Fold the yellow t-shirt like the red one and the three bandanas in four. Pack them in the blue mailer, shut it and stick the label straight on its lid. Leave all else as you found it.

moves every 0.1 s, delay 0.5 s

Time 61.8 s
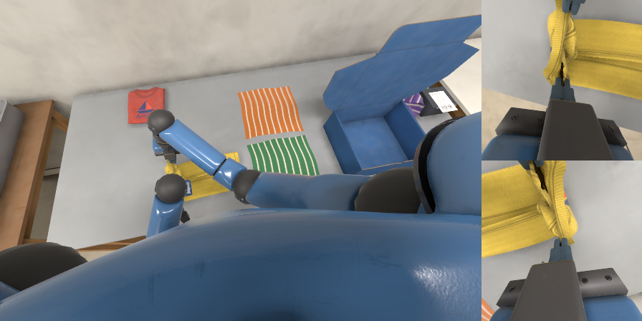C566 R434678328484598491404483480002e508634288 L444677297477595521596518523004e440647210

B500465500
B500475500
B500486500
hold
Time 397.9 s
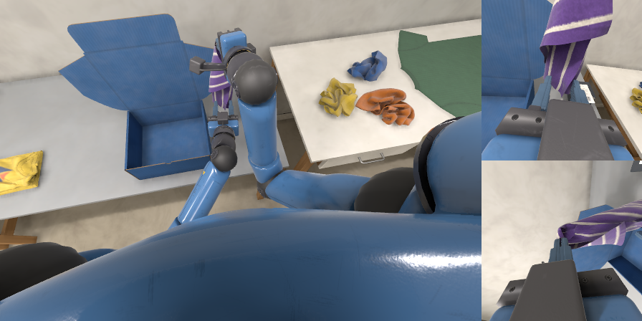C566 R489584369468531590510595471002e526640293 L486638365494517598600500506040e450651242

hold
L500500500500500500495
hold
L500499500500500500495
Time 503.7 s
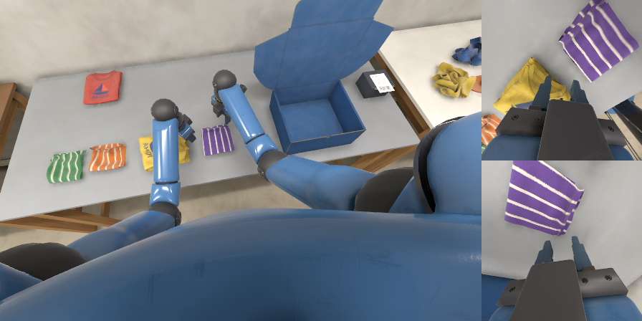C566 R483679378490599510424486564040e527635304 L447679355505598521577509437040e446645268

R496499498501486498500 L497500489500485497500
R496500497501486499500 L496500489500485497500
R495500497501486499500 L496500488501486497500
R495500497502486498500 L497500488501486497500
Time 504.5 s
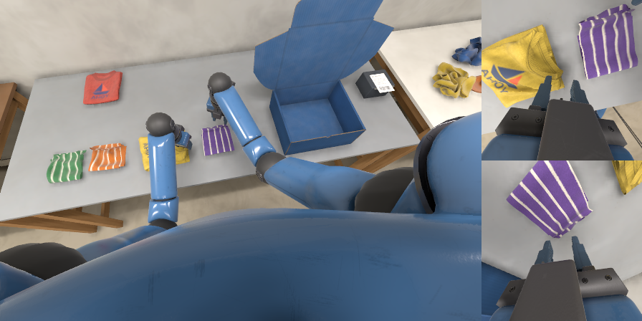C566 R479679376491599511404488527040e525635303 L444679345502597524597504476040e446649256

R496499498501489499500 L498500492501489497500
R496499498501491499500 L499500494500491498500
R497500498501494499500 L499500496500494499500
R498500499500496499500 L500500497500496499500
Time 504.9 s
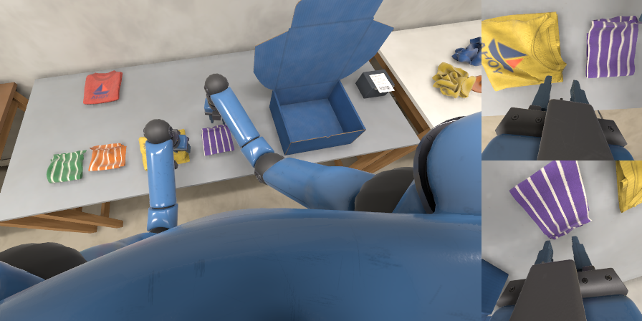C566 R477679375492599512401491506040e524635302 L443678341501597525600499498040e446650251

R500500500500498500500 L500500498
L500500499500499500500
hold
hold
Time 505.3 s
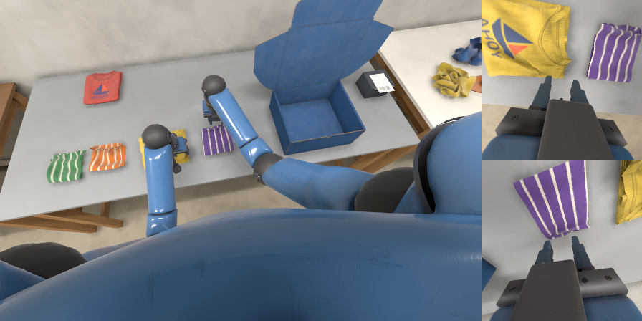C566 R475679374492599512401494488040e523635302 L442678337500597526599495516040e446650247

B502503500
B506511500
R499500500 B513523500
B520535500
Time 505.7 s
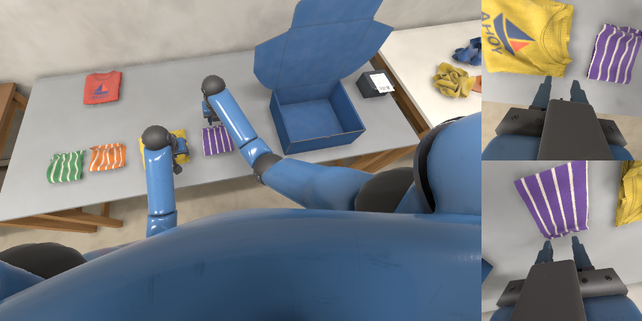C566 R475679374492599512401494485040e523635302 L442679336500596526598494520040e446650246

B525545500
L495502502 B528550501
B530552501
B529551500
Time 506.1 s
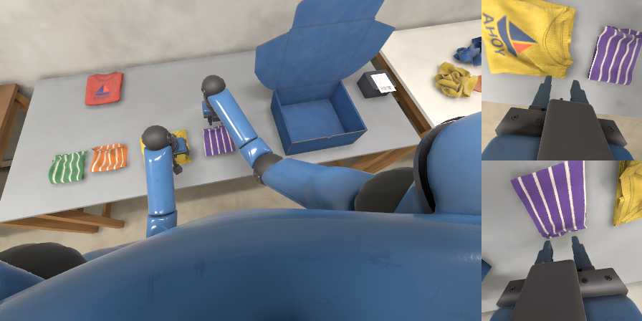C566 R474678374492599512401493485040e522635302 L441678336500596526598495520040e444651247

B526546500
B522539500
B517530500
B511519500
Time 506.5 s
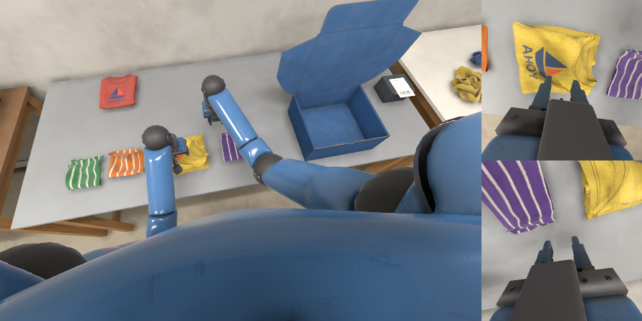C566 R475679374492599512401494485040e527635300 L442679336500596526598494520040e450650245

B504507500
hold
hold
hold
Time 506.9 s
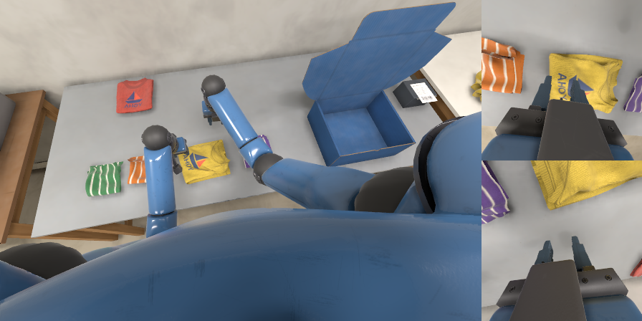C566 R475679374492599512401494485040e524635301 L442679336500597526598494520040e447650246

hold
hold
hold
hold
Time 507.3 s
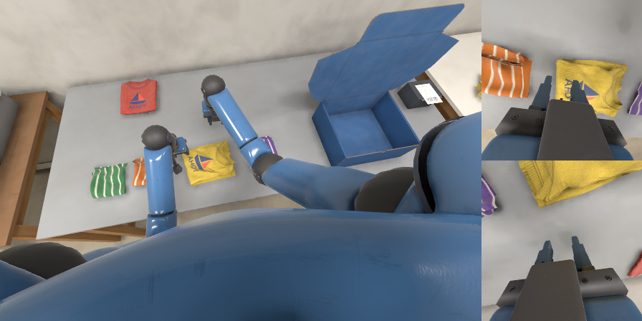C566 R475679374492599512401494485040e523635302 L442679336500597526598494520040e446650246

hold
hold
R499500498500500500510 L500500498500500500510
R496500497500499499500 L500500496
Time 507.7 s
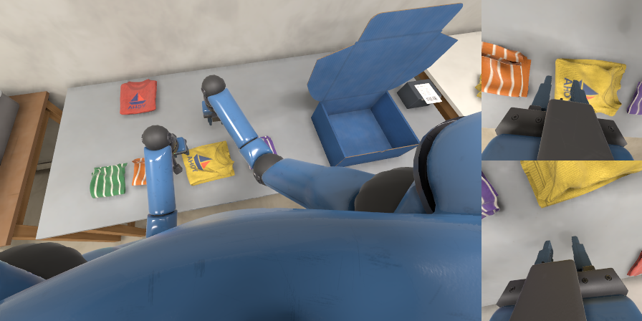C566 R475679374492599512401494485040e523635302 L442679336500596526598495520040e446650246

R494500493500499498500 L501500493500499499500
R492499490500499498500 L502500490500499498500
R489500486500498497500 L504500486500499497500
R486500483499497496500 L505500483499498497500
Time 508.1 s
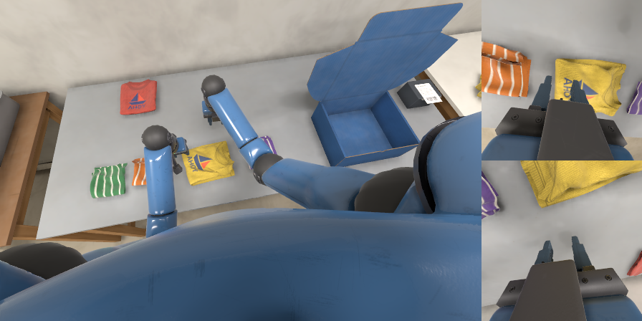C566 R475679374492599512401494485040e523635302 L441678336500596526598495520040e445650246

R483500481499497496500 L505501482499498497500
R482500481499497495500 L505502483499498496500
R481501480499497495500 L505502484499498496500
R481501480499497496500 L505502484499498497500
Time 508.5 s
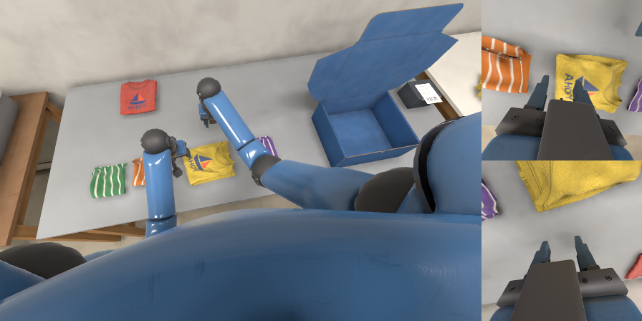C566 R472679370494599512401496484050e522635300 L442679333502596526598493521050e446651243

R481501481500497496500 L505503486500498497500
R481501481499497495500 L505503488500498497500
R481503481499497495500 L505504489499498497500
R480505482499497496500 L505505490499498498500
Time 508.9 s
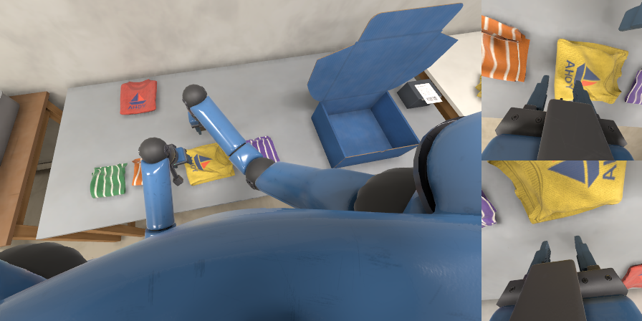C566 R464679362501599510402503479050e517634298 L445679325506597525596488524050e446651237

R480507482499497496500 L505506491500499498500
R481508483499498496500 L505507492500499498500
R482508484499498496500 L505507493500499498500
R484507486499498497500 L505507495499499498500
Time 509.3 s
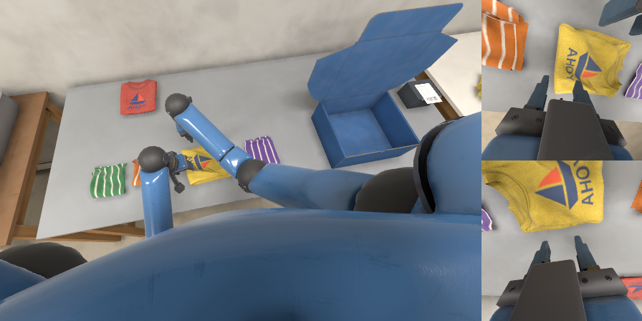C566 R456680354508599509404510474050e511632296 L447681319510596525595484527050e447651230

R487506489499498498500 L505506497499499498500
R490505491499499498500 L504504498
R493503494499499499500 L502503498
R495502497
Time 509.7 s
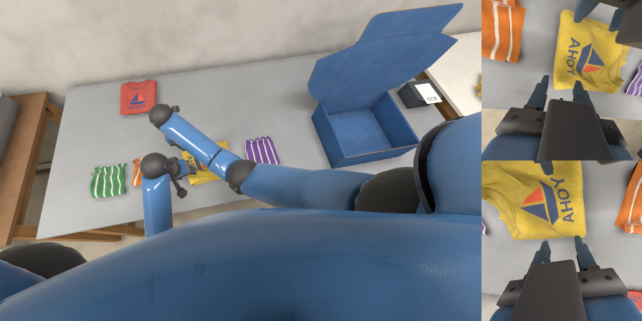C566 R447683346514599508406516471050e505629294 L449684315512596525594481529050e447650225

R498501499500500500500 L501500499
hold
hold
hold
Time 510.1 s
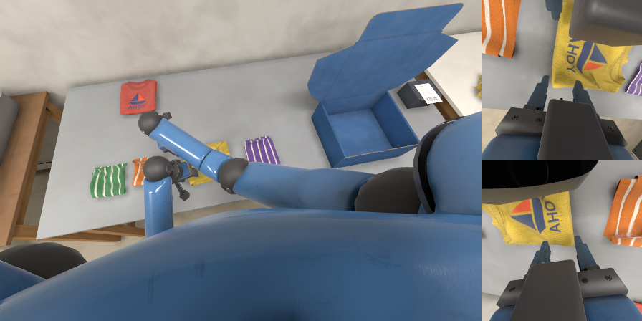C566 R443686342517598508407519468050e499625293 L451686314514596524593479530050e447650223

R500502500 L500502501
R499504500 L499504501
R499507499 L499507501
R499509499 L499509501
R500510499 L499510501
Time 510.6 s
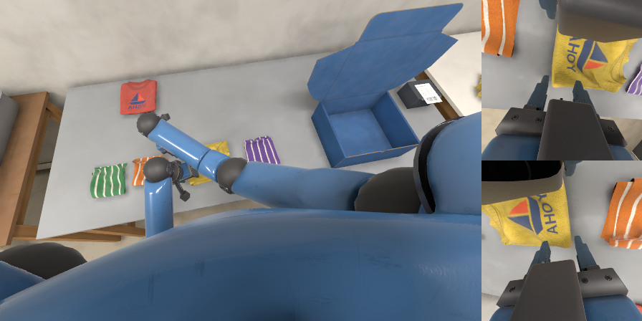C566 R441686341518598507407519468050e498624293 L451686314514596524593479530050e447650222

R500510499 L499509501
R500511499 L498509500
R499510499 L498509501
R499507499 L499508501
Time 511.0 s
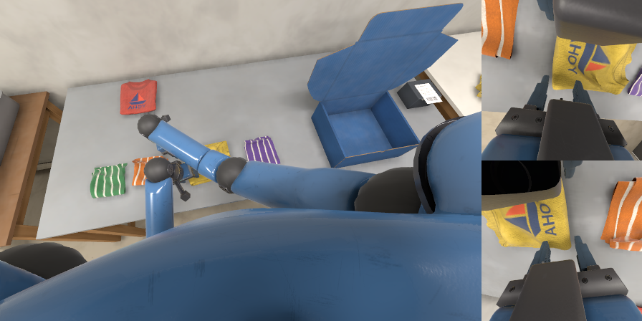C566 R441689341518598507407519468050e498624293 L451689314514596524593479530050e447650222

R499505500 L500505501
L500502500
hold
R500500500
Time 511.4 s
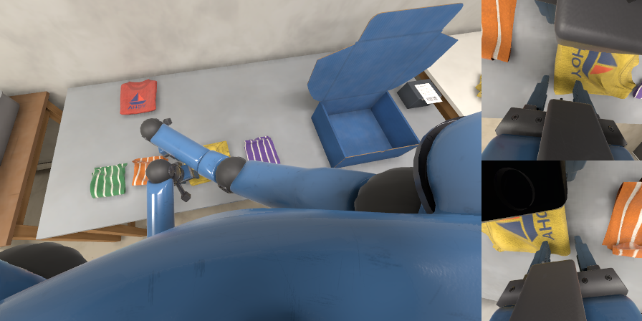C566 R441693340518598507407519468050e497623294 L450693315514596524593479530050e447650222

L500500500
hold
hold
R500501500 L500501500
R501502500 L500502500
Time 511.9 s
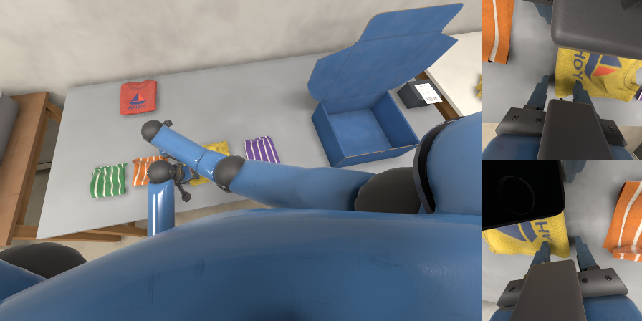C566 R441695340518598507407519468050e496623294 L450695315514596524593479530050e447650222

R501503500 L501503501
R501503500
R500502500 L500502501
R500502500 L500502500
L500502500
R501501500 L501502500
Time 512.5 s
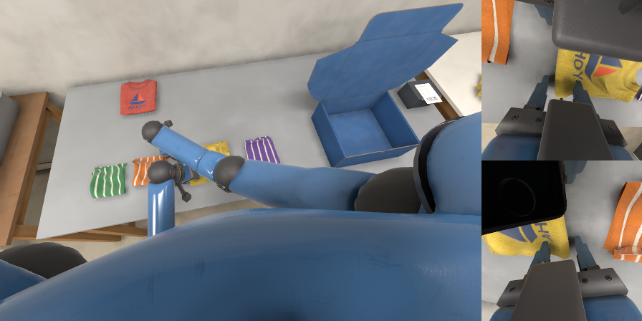C566 R441696340518598507407519468050e496623294 L450695315514596524593479530050e447650222

R501502500
L500502500500499499500
hold
hold
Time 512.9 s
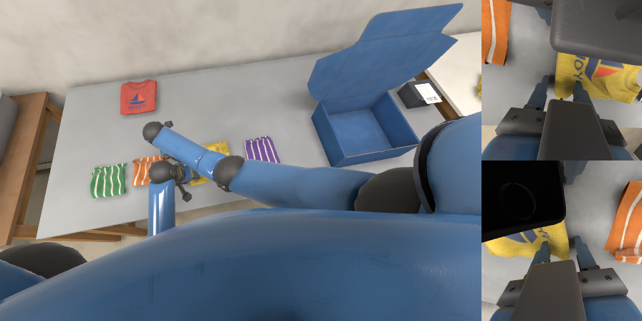C566 R441697340518598507407519468050e496622294 L450696315514596524593479530050e447650222

hold
R501502500500500499497 L501502500500500500497
hold
hold
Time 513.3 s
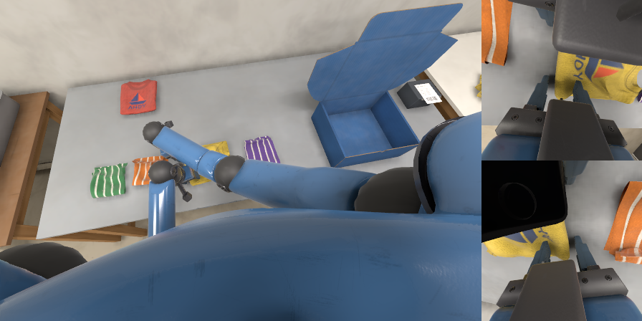C566 R441697341518598507407519468050e496623294 L450696316514596524593479530050e447650222

R501502500500500500496
hold
R501502500500500500497 L500502500500500499497
hold
R500502500500500500497 L500502501500500500497
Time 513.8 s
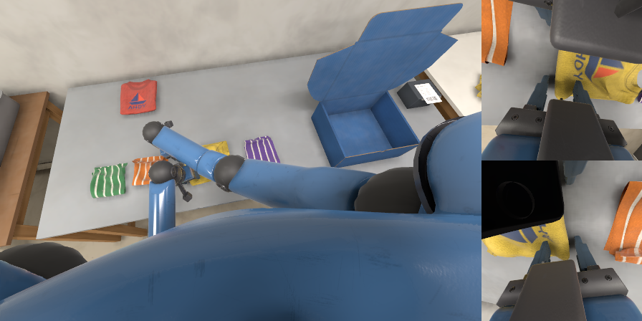C566 R441697341518598507407519468050e496622295 L450696316513596524593479531050e447650222

hold
R500501501500500500497 L500501501500500500497
hold
R500501500500500500497 L500501501501500500497
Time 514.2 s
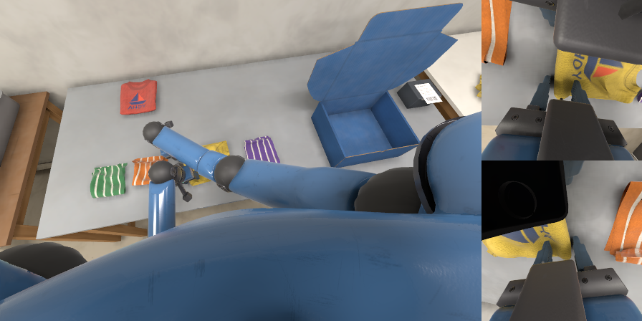C566 R441697340518598507407519468043e496623294 L450696315514596524593479531044e447650222

R500502500 L500502501
R500502500500500500497 L500502500500500500497
hold
R499502500500500500497 L500502500500500499497
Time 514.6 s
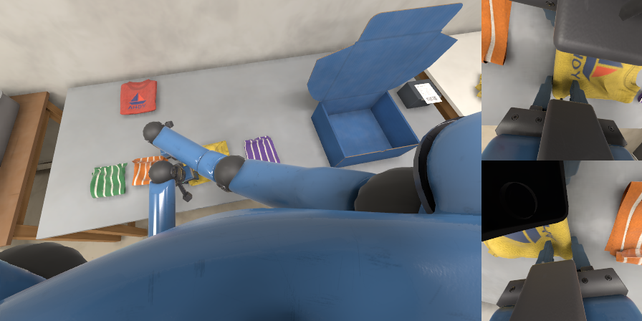C566 R441697341518598507407519468037e496622294 L450697315514596524593479531038e447650222

hold
R500502500500500501497 L500503501500500500497
R500503500
R500503500499500500497 L500502501500500500497
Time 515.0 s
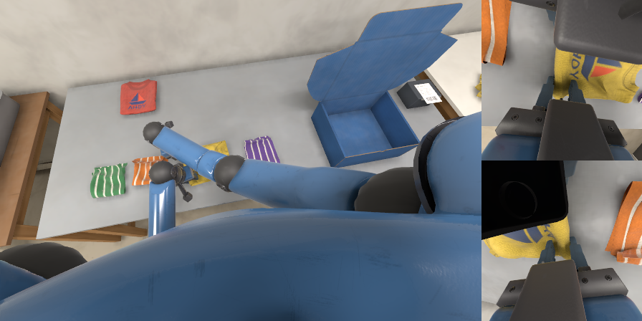C566 R441697341518598507407520468032e496622295 L450697316514596524593479531032e447650222

hold
R500503500500500500497 L499503500500501500497
R500503500 L499503500
R500503500500500500497 L500503500499500500497
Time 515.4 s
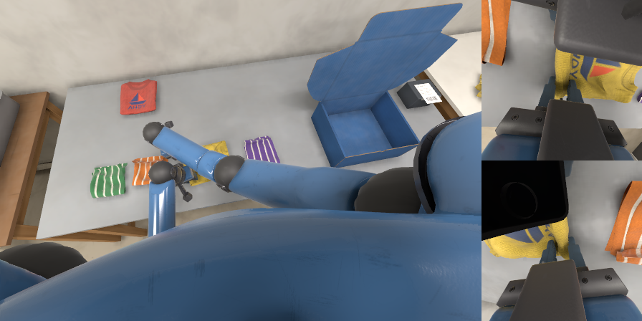C566 R441697341518598508407520468027e496622295 L450697316514596524593478531026e447650222

R500503500
R500503500499500501497
L499502500500500501497
R500504500500500500497
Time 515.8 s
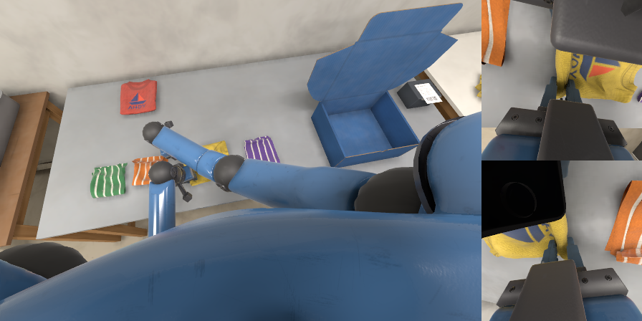C566 R441697341518598508407520468023e496622295 L450697316515596525593478530022e447650222

R500503500 L499503500
L499503500500500500497
R500503499499500500497
hold
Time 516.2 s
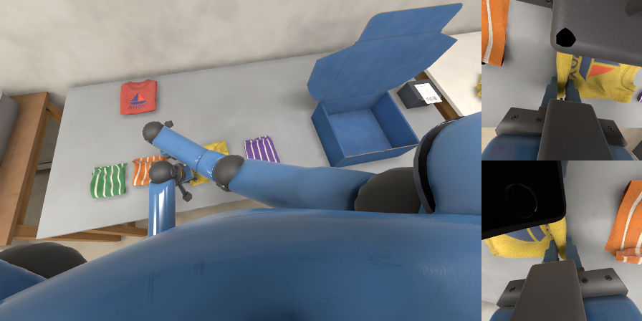C566 R441697341518598507407519468019e496622295 L450697316515596524593478530018e447650223

hold
hold
hold
hold
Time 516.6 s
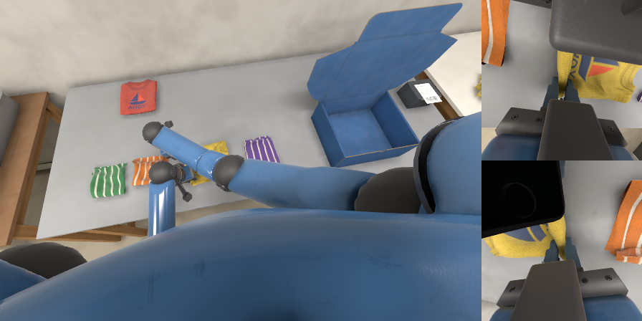C566 R441697341518598508407520468017e495622295 L450697316515596525593478530016e447650222

hold
R500504500
hold
hold
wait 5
